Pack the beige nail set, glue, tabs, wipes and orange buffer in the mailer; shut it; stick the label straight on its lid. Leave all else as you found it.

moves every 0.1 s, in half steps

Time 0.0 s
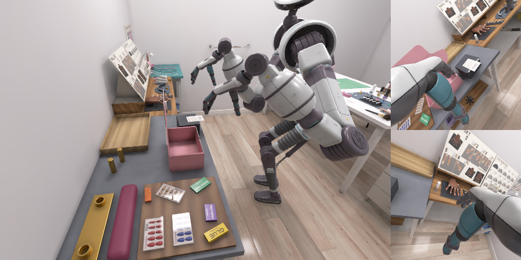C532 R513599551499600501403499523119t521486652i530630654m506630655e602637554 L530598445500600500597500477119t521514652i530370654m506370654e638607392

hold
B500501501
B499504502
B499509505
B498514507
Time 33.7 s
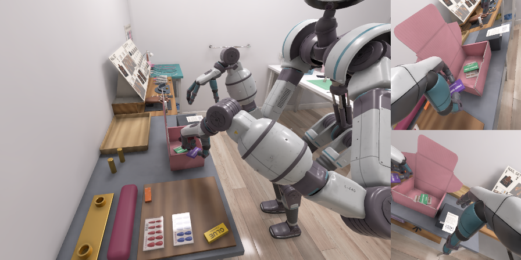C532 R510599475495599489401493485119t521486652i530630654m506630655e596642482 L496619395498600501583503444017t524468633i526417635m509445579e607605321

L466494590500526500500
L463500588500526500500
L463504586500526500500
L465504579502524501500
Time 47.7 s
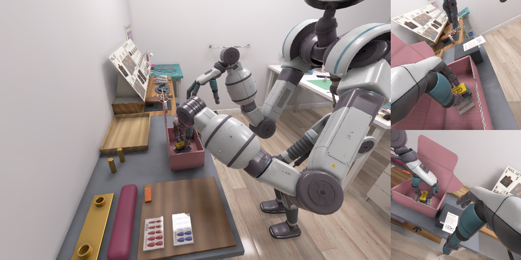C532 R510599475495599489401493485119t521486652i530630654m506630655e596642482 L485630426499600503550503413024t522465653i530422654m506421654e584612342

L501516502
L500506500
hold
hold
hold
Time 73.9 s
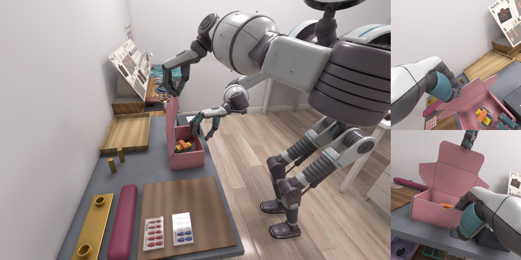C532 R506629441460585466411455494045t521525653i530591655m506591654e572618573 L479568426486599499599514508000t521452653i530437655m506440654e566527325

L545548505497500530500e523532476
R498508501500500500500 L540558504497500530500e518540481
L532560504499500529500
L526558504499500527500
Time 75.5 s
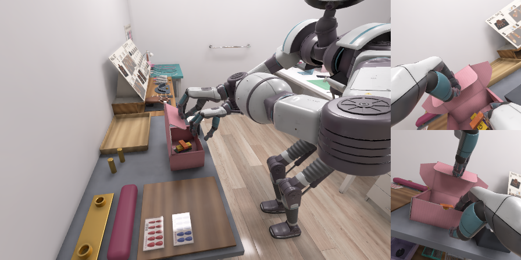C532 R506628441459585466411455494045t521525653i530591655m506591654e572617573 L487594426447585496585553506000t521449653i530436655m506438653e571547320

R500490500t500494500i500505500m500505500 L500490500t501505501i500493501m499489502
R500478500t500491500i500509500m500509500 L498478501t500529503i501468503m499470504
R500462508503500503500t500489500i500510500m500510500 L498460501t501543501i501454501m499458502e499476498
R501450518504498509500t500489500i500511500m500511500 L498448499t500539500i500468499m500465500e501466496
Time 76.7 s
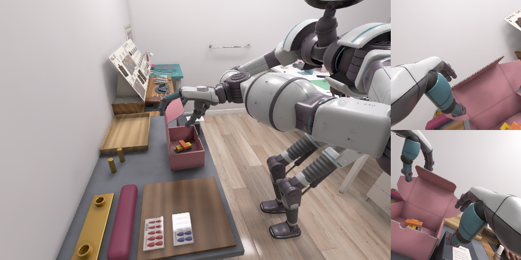C532 R494605461440576473425436486088t521503653i530612655m506612654e572599592 L481585404442582496581558509088t521496653i530388654m506387654e591543306

R401452534496502491500e466444511 L471524396502500508500e573508464
R401450534496500493500e469446508 L469522398503498510500e567508470
R403454532496500493500e470454504 L466524403503496512500e555512480
R403458525e470460495 L461520413504496515500e540514486
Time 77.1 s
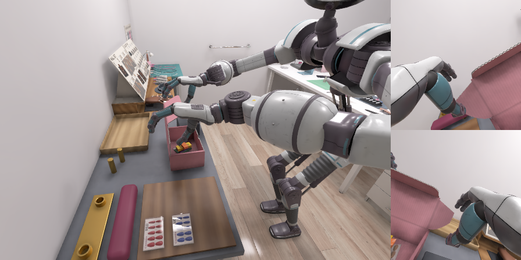C532 R471594469446579471420441488088t521503653i530612655m506612654e565588594 L474590380437577496577563511088t521496653i530388654m506387654e605545300

R406472512501500502500e469476483 L453518438504496515500e512516497
R411490499504500509500e470494471 L449516464504496514500e487516505
R417508484506498517500e473514461 L456514491502498508500e474512511
R426516476507498521500e478524456 L468508504
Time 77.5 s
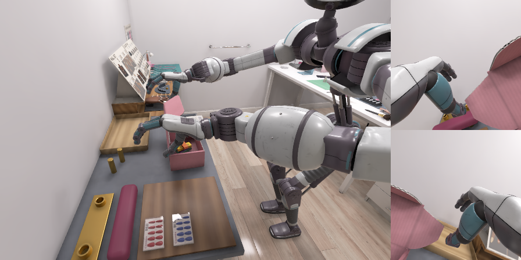C532 R452590469442577473423437486088t521504653i530612655m506612654e559585589 L464593371430572497571569514088t521496653i530388654m506387654e604547301

R444516477507498519500e484526461 L484502508
R465510484504500514500e490520471
R485508491502500508500 L502500499
hold
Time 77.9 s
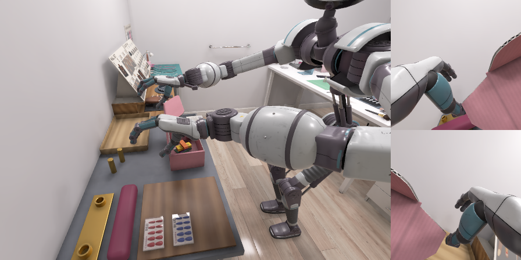C532 R443592466435572475430431483088t521504653i530612655m506612654e556588583 L462593372430572497571569514088t521496653i530388654m506387654e602548302

hold
hold
R498502494500502500500 L496500507
R501502487 L493500514501502502500
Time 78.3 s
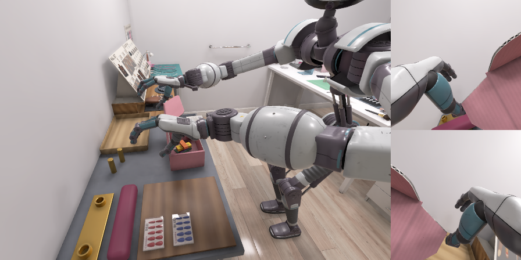C532 R443593465435572475430431484088t521504653i530612655m506612654e556589582 L462593372430572497571570514088t521496653i530388654m506387654e601548302

R507502486501502502500 L499500519
R513502486 L507500519
R517500487 L511498520
R522500488 L515498519t502500500
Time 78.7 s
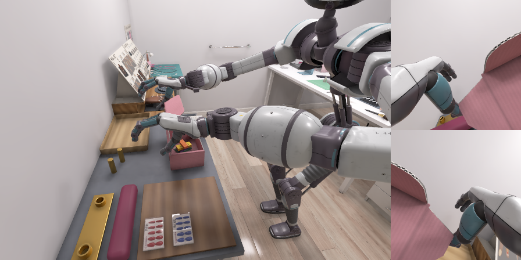C532 R445593463434571476430430484088t518504653i530612655m506612654e556591581 L462593375430571497570570513088t518496653i530388654m506387654e600548302

R529500490t505500500 L522500519500500500500t505500500
R535500491t507500501e505506505 L528500522t508500500
R543500491498500501500t509500501e510506508 L538500525500500500500t509500501
R549502491498498501500t509500501e514508513 L544500528502502499500t510500501
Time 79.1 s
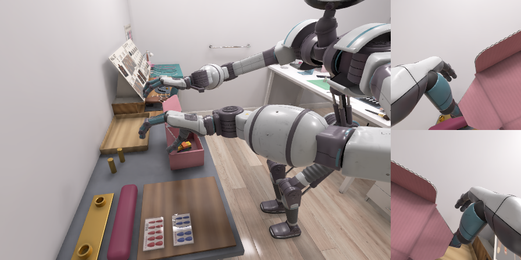C532 R451593462434571475431430483088t518504653i530612655m506612654e558591583 L467593378430571498570570512088t517496652i530388654m506387654e603549301

R548502487498494501500 L541500529502506499500
R544502480500490500500t505500500 L533502533501510502500t505500500
R539498473500484500500t503500500 L525498539501516502500
R531502469500480500500 L519500542501520502500e507494496
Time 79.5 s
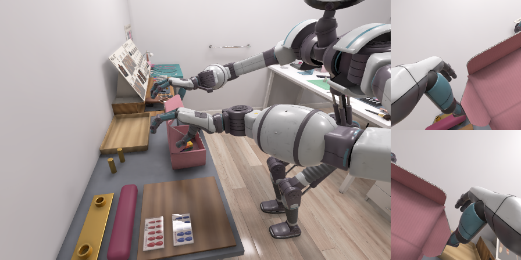C532 R461593458436571470433429478088t524503653i530612655m506612654e561592586 L475593386429571504571570506088t525496653i530388654m506387654e606549300

R526500466498478501500t501501500 L513500542501522502500t501500500
R523500463498480501500t500501500 L509500541500520500500
R518500466498482501500t499501500 L503500536500516500500t499500501
R512498468501486502500e489488497 L498500533501514502500
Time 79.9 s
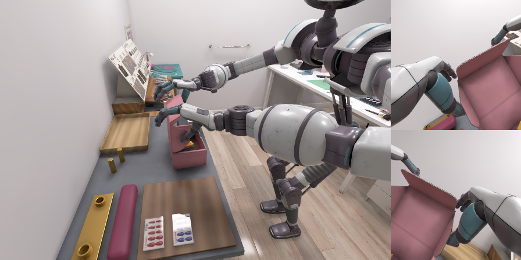C532 R467593451441570460437429468088t523504653i530612655m506612654e560591587 L477593395430570513570571495089t524497653i530388654m506387654e605549300

R507498465505490505500t500501500 L495500536495510503500t499499500
R508498459508494508500t501500500 L492498539489506505500
R505498472505496505500 L493498529490504503500t501498500
hold
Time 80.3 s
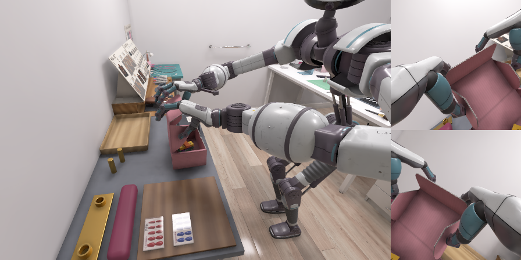C532 R468593444440569460442428462088t520503653i530612655m506612654e557589583 L476593402429569513568572488090t521498653i530388654m506387654e601550302

R502500499500500500500
hold
Lt503498500
Rt502503500i500498500m500498500 Lt502498500i500502500m500502500
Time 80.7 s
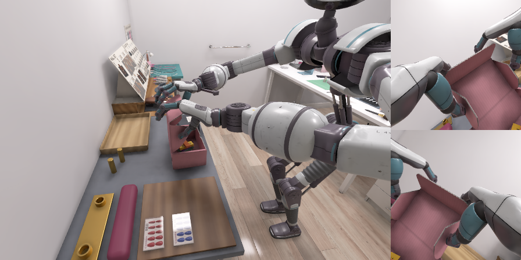C532 R468593444440569460442428461088t520503653i530612655m506612654e557589584 L476593402429570513568572487089t520497653i530388654m506387654e601550302

R499502498t501506500i500495500m500495500 Lt501495500i500506500m500505500
R499502498500500500500 L501502502t501494500m500505500
R498504499502500501500t501506500i500495500m500495500 L501504502498498501500i500505500m500505500
R498506499503500503500t502509501i500495500m500498500 L499506502496498501500t502499500i500501500m499500500
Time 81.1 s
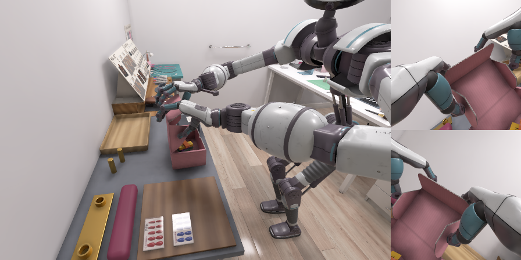C532 R468593444440569461443428461079t520507653i530607655m506607654e557589583 L476593402429570513568572487080t520493653i530394654m506393654e601550302

R498506499503500503500t502519500i500489500m500494500 L499508504496498501500t502495500i500503500m500501500
R500506500502500501500t503526498i499485499m500492499 L501508502496498501500t502492500i500505500m500503500
R507508502502500501500t502496500i500503500m500501500 L507510502497498503500t502489500i500507500m500504500e498502501
R516514504501500504500t502487500i500507500m500504500 L516510504499500504500t501499500i500498500m500501500e502500499
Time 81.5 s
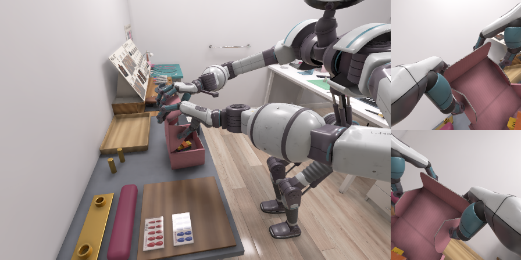C532 R468594444439569462444428459054t521525653i529598654m506601654e557590583 L476595402428569510568572485071t520488653i530399654m506395654e600550303

R526516506499500504500t501481500i501509500 L526512506502500506500t502501500
R533516508497500505500t502489500i500505500 L533516506502500506500t502503500
R537518507495500505500t502494500 L537518507502500506500t503502501
R537520507495500505500e532530512 L537518507502500506500
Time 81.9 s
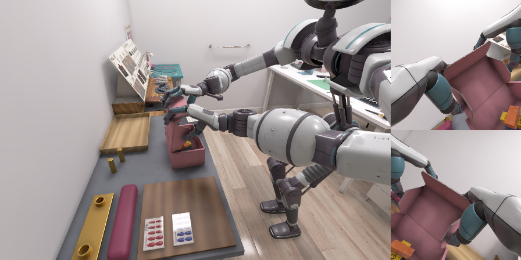C532 R474598445436566461447425460082t521505653i530609655m506605654e563596586 L483598404426566510565575485074t520489653i530395654m506395654e602552302

R533524508496500507500t501507500i500497500m500499500 L535520505502500508500t502501501
R532524510494500510500t501518500i500490500m500496500 L532524504503500510500
R530530511495498512500t501528498i500484499m500492499 L530530503501500512500t502500500
R526532512499498511500t501526498i500483500 L528530503499500511500t501498500i500502500m500501500
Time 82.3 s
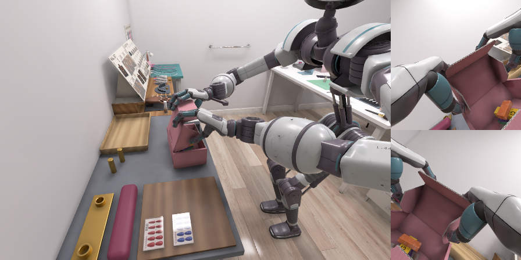C532 R481602447432561458452421462062t521520653i530603654m506601654e571603588 L490602405421561511559579486076t521491654i530394654m506395654e605557301

R522532513503500510500t501509499i500492500m500498500 L525528502494500508500t500494500i500504500m500502500
R520528513506500507500t501503500i500491500m500493500 L523526500491500504500t500490500i500506500m500503500
R516522512508500506500t500498500i500494499m500493500 L518522497492500502500t500500499i500499500m500499500e502500499
R511516510t500497501i500495500m500494500 L514514498494500502500
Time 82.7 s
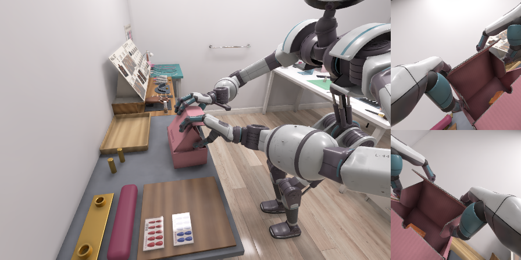C532 R485607450429558460457419460044t522529652i530594654m506593654e577607590 L494608405419558508556581482067t521485653i530399654m506397654e607559301

R505512505502500501500m500497501 Lt501506499
Ri500498500 Lt501504500
Rt501499500 Lt501501500
Rt501499500i500498500
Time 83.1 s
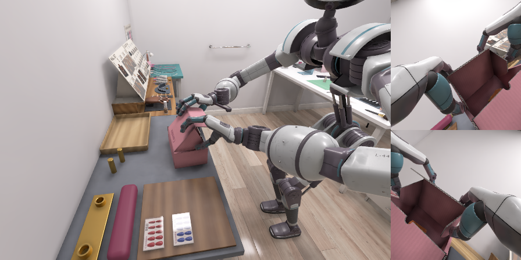C532 R486608451429558461457420459045t521527653i530594655m506590655e578608591 L495608405419558507556581480075t521491653i530395654m506395654e607559301

Rt501498500i500499500m500501500 L499500498i500498500m500499500
L501494489499500496500t500501500m500498500
L503486481500498492500i500498500
L504474476502494483500
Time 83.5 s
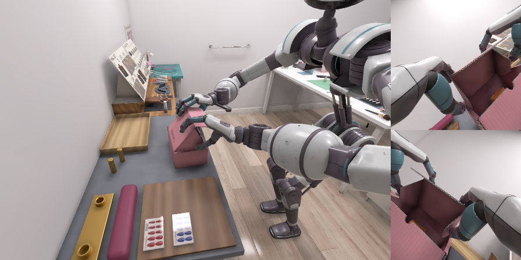C532 R486608451429558461457420459048t521525653i530594655m506591655e578607591 L496607402421561506559578481077t521491653i530393654m506393654e609557300

L504462476502490477500
Ri500499500 L502454483503488470500
L500450494502488468500
L499448502502488467500
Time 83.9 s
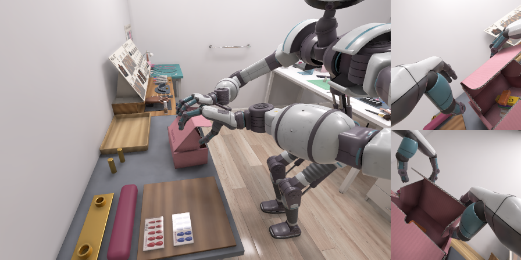C532 R486608451429558461457420459048t521525653i530595655m506591655e578608591 L496599399433574503573567488078t521491653i530393654m506393654e611550298

L503452510502488467500e469458508
L508456523504488466500
L514458538504488466500
L518462547502488467500
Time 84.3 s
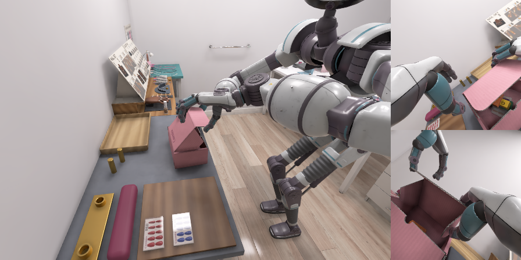C532 R486608451429558461457420459048t521525653i530595655m506591655e578607591 L499590403452588500588548497078t521491653i530393654m506393654e603542301

L518468551500488467500
L509478560501490471500e413468546
Re495494503 L497490569500492477500e405474554
L486500574500494485500e404484560
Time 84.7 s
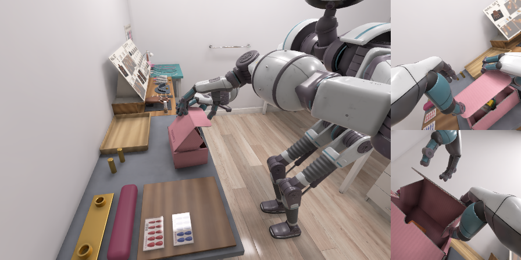C532 R486608451429558461457420459048t521525653i530595655m506591655e578607591 L501586417472596499596528504078t521491653i530393654m506393654e586536309

L483510577499494490500e407494564
L483508562500496492500e428496556
L489506546e451498542
L495506522
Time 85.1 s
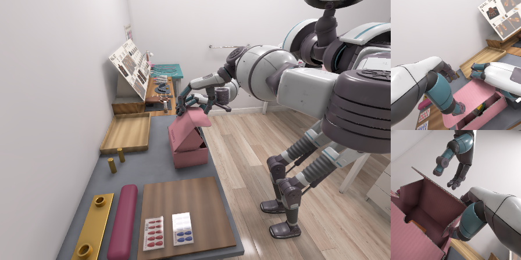C532 R486608451429558461457420459049t521524653i530595655m506591655e578606591 L498587429477597499597523506078t521491653i530393654m506393654e571535320

L500502506500500500500
hold
hold
R501502502t500499501 L498504499t500496500i500502500m500502500
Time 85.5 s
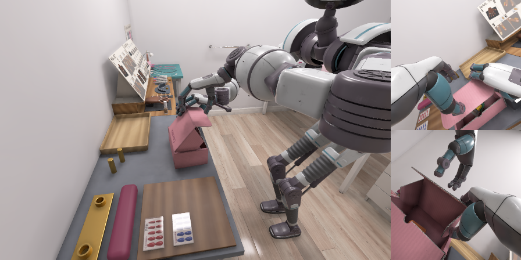C532 R486608451429558461457420459049t521524653i530595655m506591655e578606591 L498587429477597499597523506078t521491653i530393654m506393654e570535321

R501504502t500496501i500502500m500504500 L498508499t500493500i500506500m500505500
Rt500490500i500507500m500511500 L498514499
Rt501486500i500511500m500514500 L498518499501500502500t500495500i500505500m500505500
Rt501488500i500510500m500511500 L498522499500500500500t500497500i500504500m500505500
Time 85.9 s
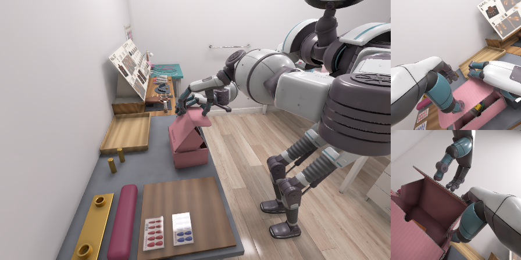C532 R486609451429558461457420459071t521513653i530605655m506604655e578607591 L497591429476597499597524506065t522484653i530399654m506399654e570537321

R500500500t501491500i500507500 L499526498t500497500i500502500m500501500
R500498506t501494500i500502500 L498526501501500496500t500493500i500505500m500501500
R498494515 L498528501501500496500t500491500i500506500m500502500
R493488527i500499500 L496528501501500496500t500491500i500506500m500504500e497506503
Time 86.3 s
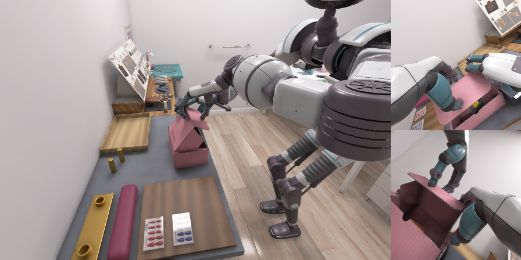C532 R486608453429558461457420459081t521506653i530608655m506607655e579606592 L497596429479598499598521507054t521477653i530405654m506401654e569540321

R489482538500502500500t501499499 L496530499499500496500t500504500i500497500m500501500e495506505
R488470549499508498500t500502500 L491532498499500498500t500508500e497510503
R487460555498512494500t500503500 L487536497t500509500i500495500e499518502
R486454557496516493500 L484538496e499518502
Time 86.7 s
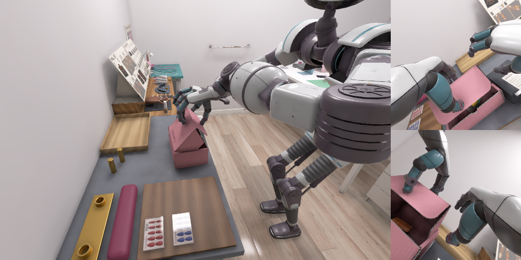C532 R483601464428560464453420462079t522507653i530608655m506607655e580600598 L495603429480598499598520507062t522484653i530401654m506402654e569542322

R484450556497516495500 L482536496i500499500
R489466544498514494500 L480538495500500494500t500501501i500501500
R490478534499510496500 L478534495501500489500t500499500i500501500
R496490516 L487532499501500496500t500493500i500503500m500501500
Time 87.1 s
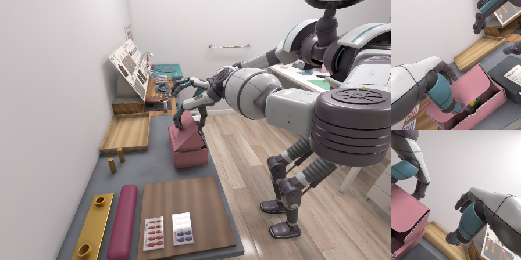C532 R481595472427562470447421468079t522508653i530608655m506607655e581595603 L492609428485599499599515507066t522487653i530400654m506402654e568544323

R497498505 L502532499500500506500t500490500m500502500
L513528501499500513500
L517522502499500513500i500503500e505516497
L511516501i500504500m500503500
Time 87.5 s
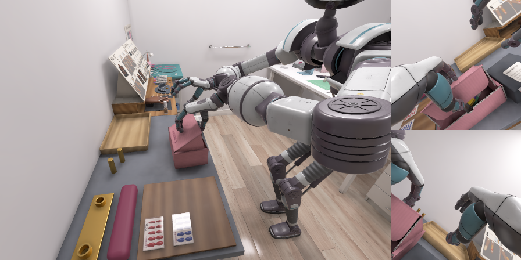C532 R481595473427561470447421468079t522508653i530608655m506607655e581594603 L493613428476597498597524507062t522482654i530400655m506400655e569548322

Lt500496499m500504499
R500500500
hold
R502502499t500502500m500498500 L504506501t500497500i500503500m500503500
R509506502500502500500t500505500i500496500m500495500 L506508500500500494500t500499500i500501500m500501500
